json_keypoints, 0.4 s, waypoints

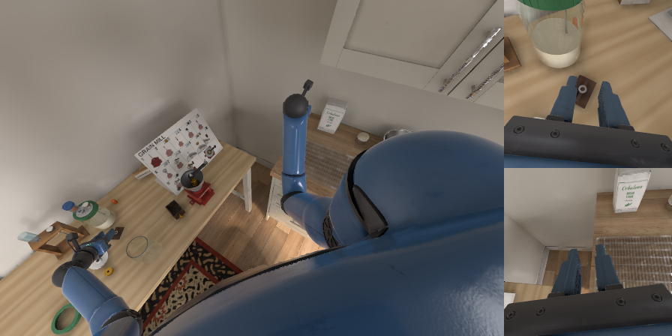R 564 -537 415, 49 -59 -64, -76 -65 0, 23. L 620 409 82, 75 -16 -64, -21 -98 0, 32. Base. Camera 110 -62 893, 51 -28 -82, -49 -87 -1
{"right": {"points": [505.2, -466.8, 491.6, 581.0, -523.2, 414.5, 548.0, -551.2, 414.7]}, "left": {"points": [529.3, 428.6, 158.4, 614.3, 383.6, 82.0, 625.3, 434.7, 82.0]}, "base": [0.0, 0.0, 0.000]}

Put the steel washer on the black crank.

{"right": {"points": [505.1, -467.3, 491.3, 580.9, -523.7, 414.3, 547.9, -551.7, 414.4]}, "left": {"points": [554.0, 411.8, 106.7, 645.2, 381.8, 30.0, 647.4, 434.1, 30.1]}, "base": [-0.2, -0.1, 0.000]}
